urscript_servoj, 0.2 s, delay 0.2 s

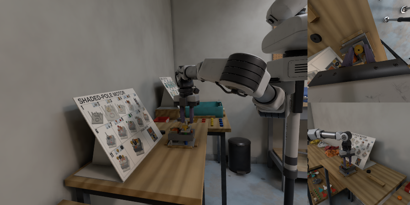R joints -68 110 72 128 64 91 -138, 587 -8 99, 0 0 -100, -97 26 0, 31. Torso joints 549. Base. Camera 470 806 304, 32 -94 -13, -95 -31 -7
servoj([-1.1889, 1.9191, 1.2650, 2.2348, 1.1139, 1.5860, -2.4112])
rq_move(182)
set_torso([0.549])
set_base([0.000, 0.000, 0.0000])

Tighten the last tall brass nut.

servoj([-1.1867, 1.9207, 1.2650, 2.2354, 1.1133, 1.5849, -2.4148])
rq_move(222)
set_base([0.000, 0.000, 0.0001])
